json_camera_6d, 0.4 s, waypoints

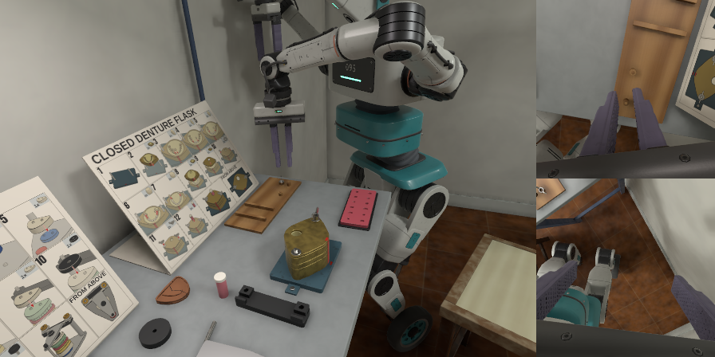R 4 -405 1122, 9 88 46, -41 -39 83, 128. L 44 -47 927, 10 88 46, -99 4 14, 20. Base. Camera 497, -9 -88 -46
{"right": {"position": [0.004, -0.405, 1.122], "rotation": [-0.908, 0.265, -0.325, -0.409, -0.389, 0.825], "gripper": 0.128}, "left": {"position": [0.044, -0.047, 0.927], "rotation": [-0.108, 0.465, -0.879, -0.989, 0.038, 0.142], "gripper": 0.020}, "base": [0.000, 0.000, 0.000]}

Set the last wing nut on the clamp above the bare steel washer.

{"right": {"position": [0.004, -0.405, 1.122], "rotation": [-0.908, 0.266, -0.325, -0.409, -0.388, 0.826], "gripper": 0.128}, "left": {"position": [0.036, -0.026, 0.994], "rotation": [-0.009, 0.467, -0.884, -0.995, 0.080, 0.053], "gripper": 0.020}, "base": [0.000, 0.000, 0.000]}
